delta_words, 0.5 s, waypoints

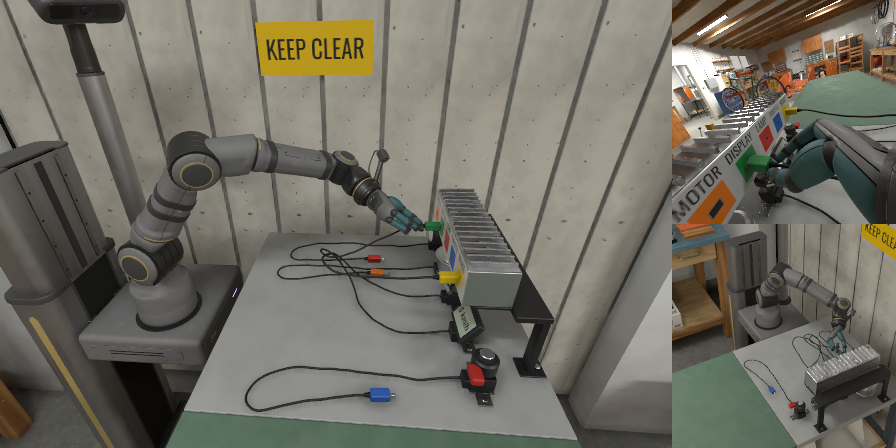R 162 374 637, 87 49 -10, -12 0 -99, 4, tips 13 27 104, 13 50 105, 6 37 62. Base. Camera 536, -1 50 87, 100 2 0

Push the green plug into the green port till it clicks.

R right 9 up 1 close 4t501506498i501493498m500500499 B500500500
